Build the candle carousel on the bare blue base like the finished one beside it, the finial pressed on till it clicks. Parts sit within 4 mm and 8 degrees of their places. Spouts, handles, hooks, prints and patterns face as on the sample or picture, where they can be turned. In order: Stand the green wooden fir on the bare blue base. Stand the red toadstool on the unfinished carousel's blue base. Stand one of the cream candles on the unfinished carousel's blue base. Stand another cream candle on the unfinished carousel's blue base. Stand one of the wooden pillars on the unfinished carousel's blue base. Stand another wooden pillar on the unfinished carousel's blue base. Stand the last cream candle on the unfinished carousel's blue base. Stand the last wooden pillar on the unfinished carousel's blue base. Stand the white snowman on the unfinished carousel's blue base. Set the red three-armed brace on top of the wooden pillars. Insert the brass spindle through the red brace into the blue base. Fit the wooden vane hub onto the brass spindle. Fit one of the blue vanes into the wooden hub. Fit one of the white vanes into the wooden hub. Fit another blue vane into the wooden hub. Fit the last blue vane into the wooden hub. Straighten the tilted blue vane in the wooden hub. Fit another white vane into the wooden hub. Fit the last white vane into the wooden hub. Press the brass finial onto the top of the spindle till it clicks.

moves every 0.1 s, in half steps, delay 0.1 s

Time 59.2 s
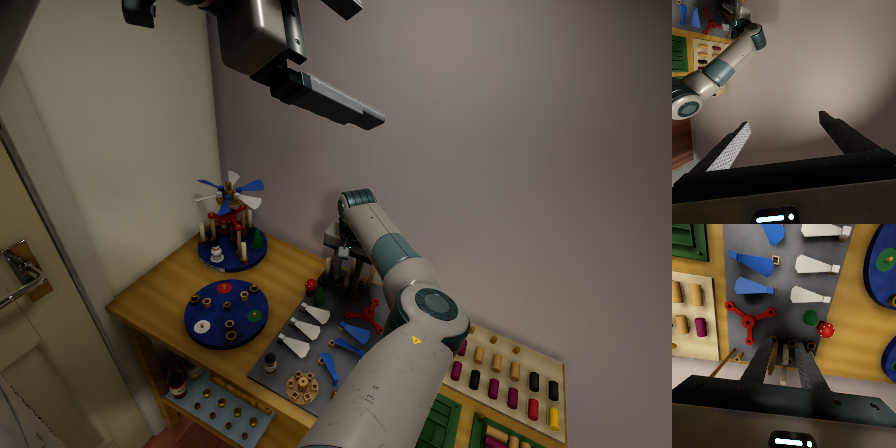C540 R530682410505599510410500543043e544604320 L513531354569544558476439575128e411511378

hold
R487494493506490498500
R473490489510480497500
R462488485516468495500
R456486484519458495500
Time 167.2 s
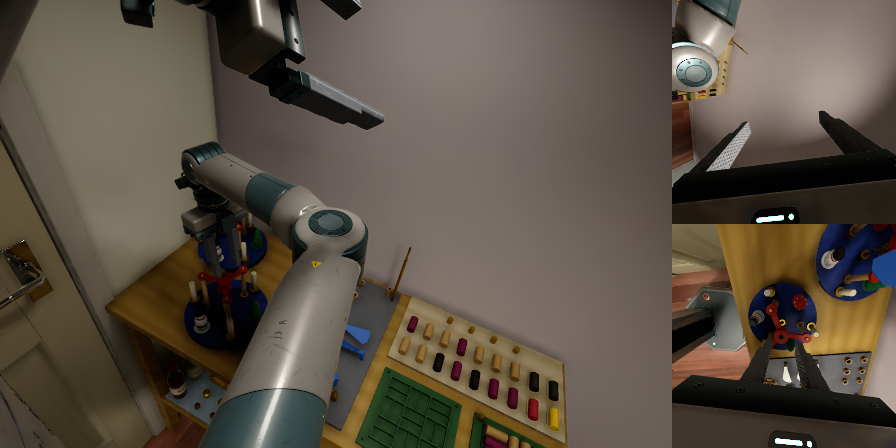C540 R458661393510599493562500579042e509588337 L512531354569544558476439575128e411510378

R634458520497446497500
R646466521497442497500
R648468522498440494500
R648470522498438494500
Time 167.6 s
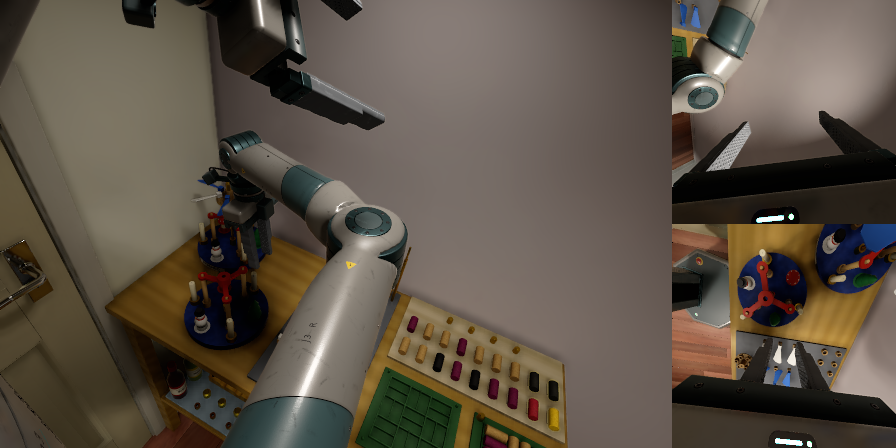C540 R479655397513599495537500593042e521583334 L513531354569544558476439575128e411510378

R648470522499438496500
R650470523499438496500
R650470523499438496500
R650470523501438494500
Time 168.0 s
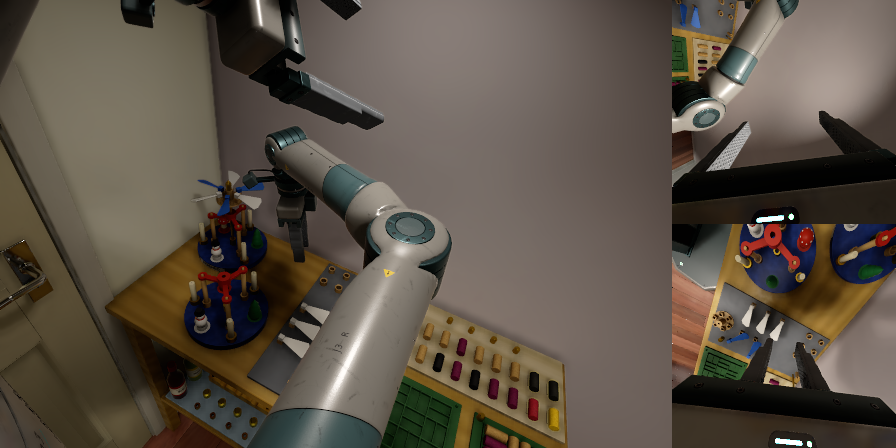C540 R502651401516599499505500600042e532579329 L513531354569544558476439575128e411510378

R648470524501438494500
R648470524501438494500
R648470524501436494500
R647470523501436494500
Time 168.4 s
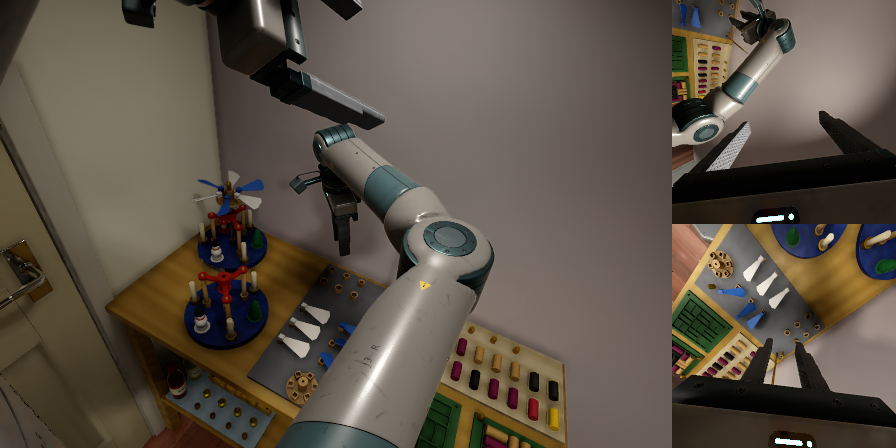C540 R525646405518598505471500596042e542577323 L513531354569544558476439575128e411510378

R645470524503438495500
R645470524503438495500
R643472524503440495500
R630484521503448495500
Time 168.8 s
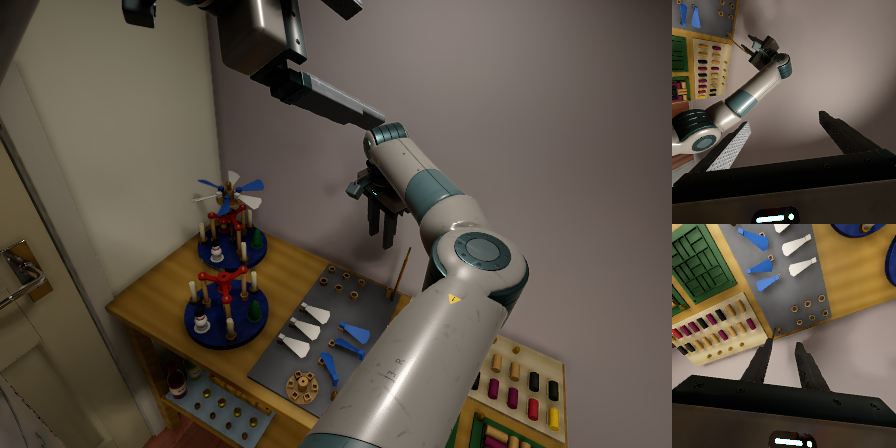C540 R549642410517598512441500581042e549575318 L513531354569544558476439575128e411510378

R612502518502458496500
R578520511
R546530506502486499500
R520524502
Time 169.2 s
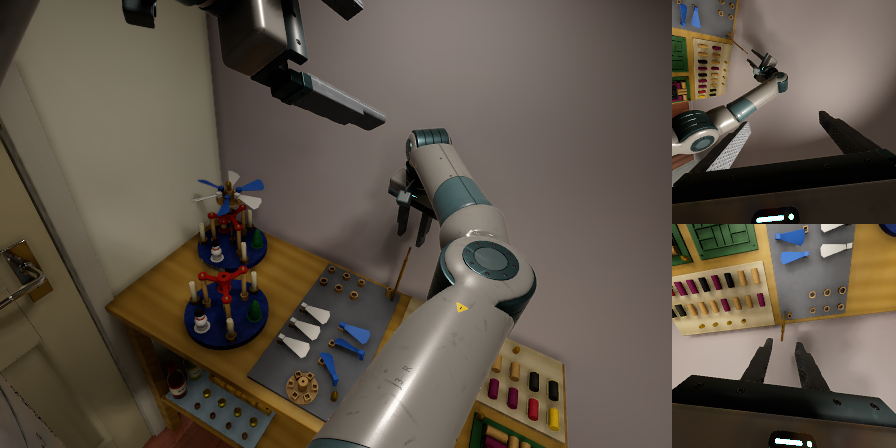C540 R565643413515598516425501566042e551577316 L513531354569544558476439575128e411510378

R507514499
hold
hold
hold
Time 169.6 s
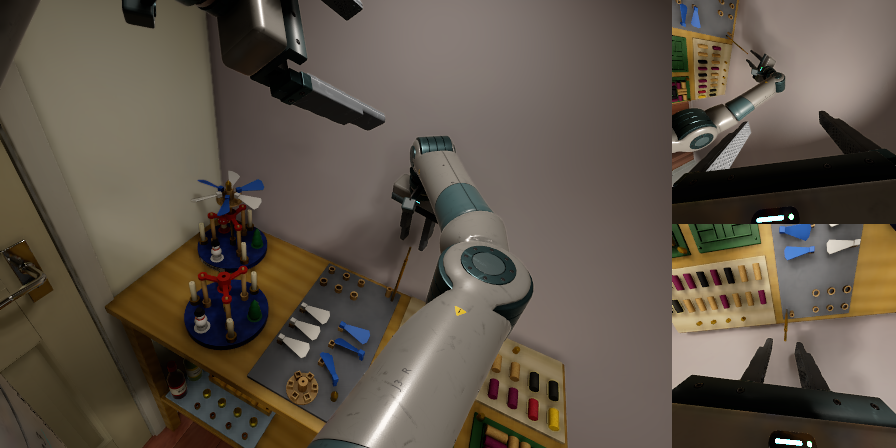C540 R567645413515597517424500565042e552579316 L513531354569544558476439575128e411510378

hold
R497498497
R497500497502500499481
R496508495
R496520495
R496538498
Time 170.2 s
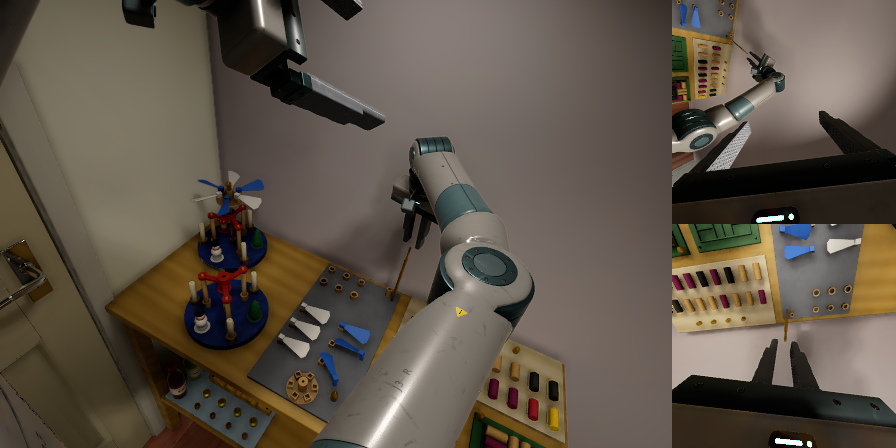C540 R567646413516597517424501565023e552579316 L513531354569544558476439575128e411510378

R497554500502498499500
R497564500
R497568497
R497568497
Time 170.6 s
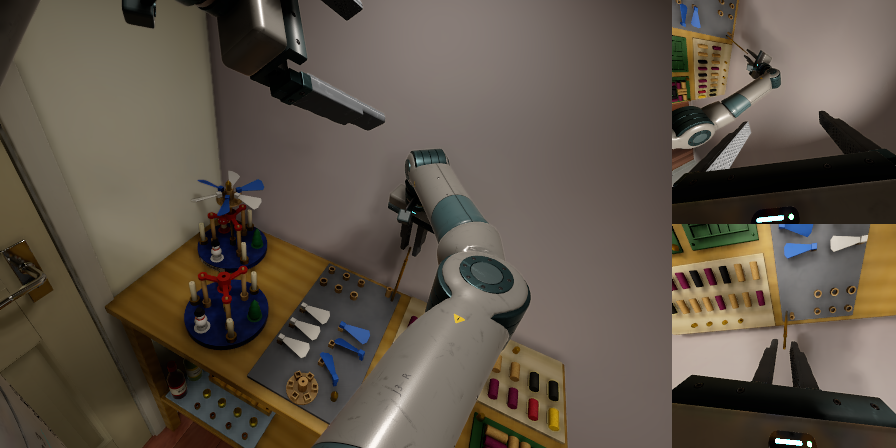C540 R567653413516597518424501565023e552584316 L513531354569544558476439575128e411510378

R499562496
R497550497
R497536497
hold
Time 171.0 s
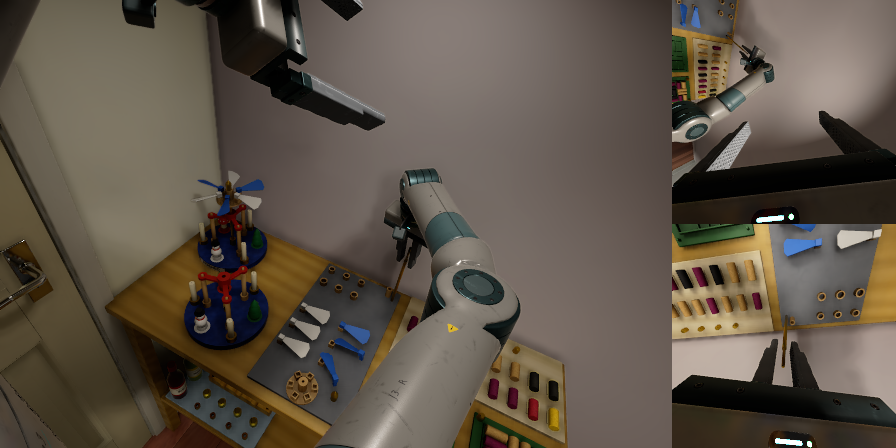C540 R567664413516597518424501565023e552589316 L513531354569544558476439575128e411510378

hold
hold
hold
hold
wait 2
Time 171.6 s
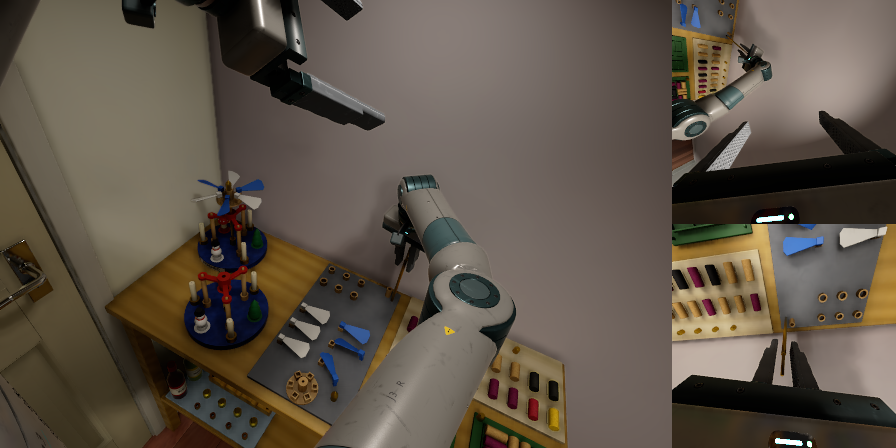C540 R567666413516597518424501565023e552591316 L513531354569544558476439575128e411510378

R500498497500500500477
hold
hold
hold
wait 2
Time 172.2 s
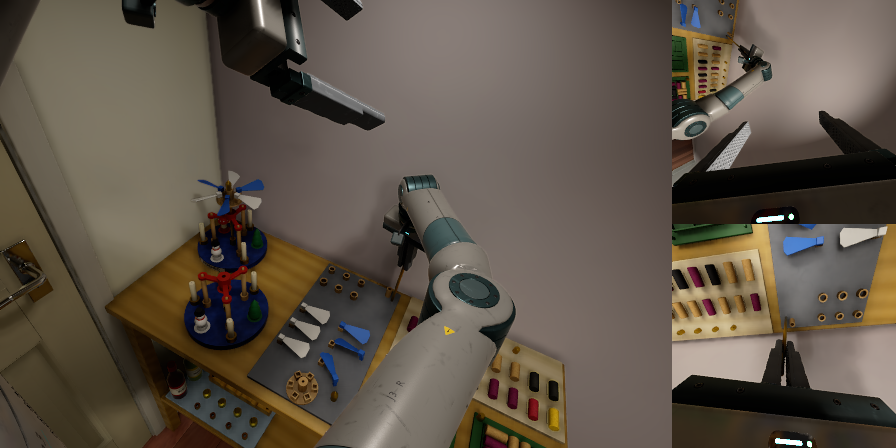C540 R567666413516597518424500565008e552591316 L513531354569544558476439575128e411510378

R497488497
R495472497
R481452495
R456436490500498500500
R424432482500496500500
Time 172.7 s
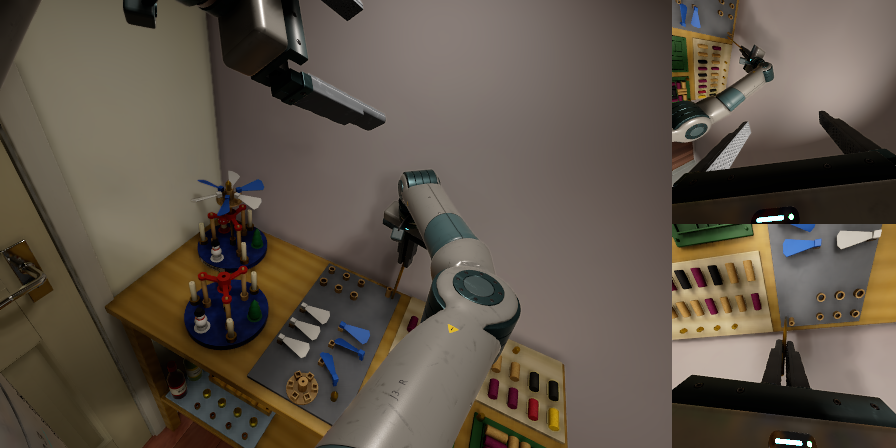C540 R566662413516597518424501565008e552589316 L513531354569544558476439575128e411510378

R394436477500494500500
R376444474500492500500
R367450471498492501500
R362454472498490501500
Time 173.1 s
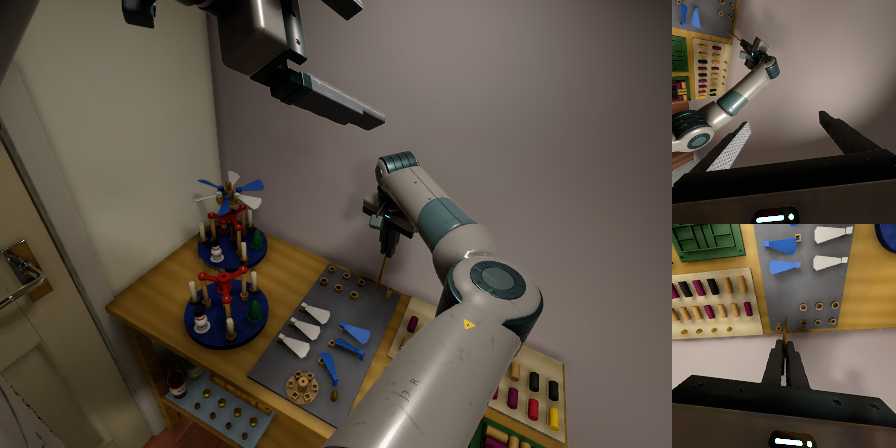C540 R550653410516597519422501562008e555582313 L513531354569544558476439575128e411510378

R359454472500490503500
R359454472500490503500
R361456471500490500500
R361454471500490500500
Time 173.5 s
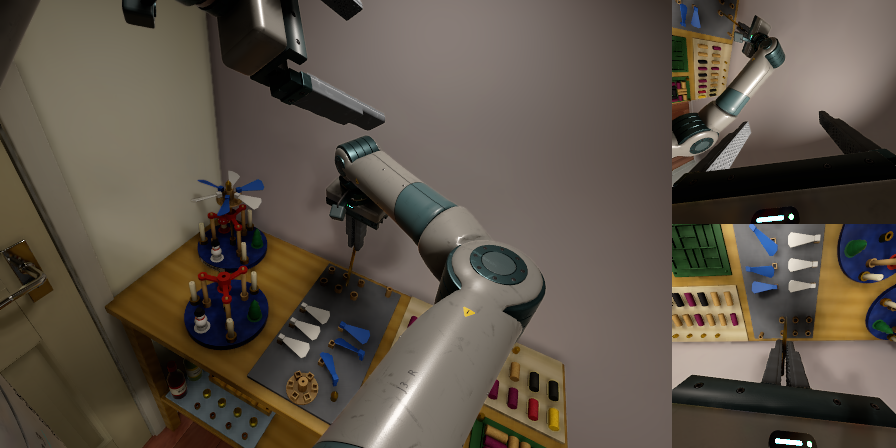C540 R528646406514597520418500558008e553577314 L513531354569544558476439575128e411510378

R359456472500490500500
R359454472498492501500
R361454471498492501500
R361456471498490501500
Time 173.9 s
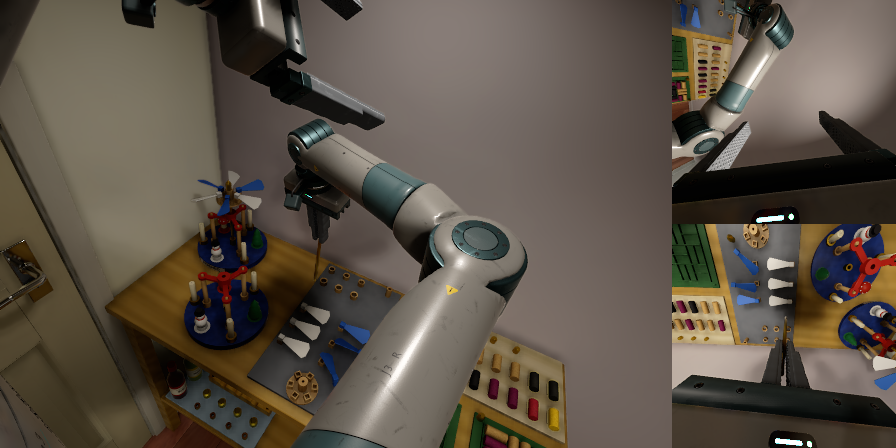C540 R506639402513597520416500554008e547572318 L513531354569544558476439575128e411510378

R361454471500490500500
R361454471500490500500
R361454471500490500500
R362456472500490500500
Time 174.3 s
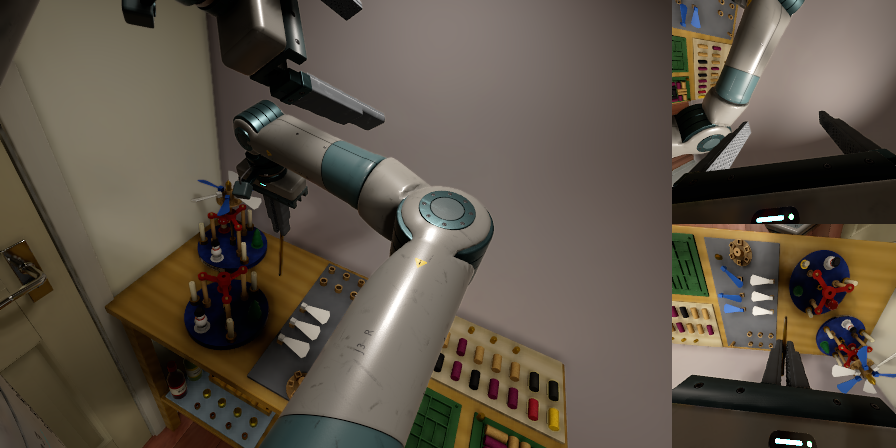C540 R485632398513597521413501549008e538567324 L513531354569544558476439575128e411510378

R362456472501490502500
R372466472500492500500
R387482475
R414504479500496500500
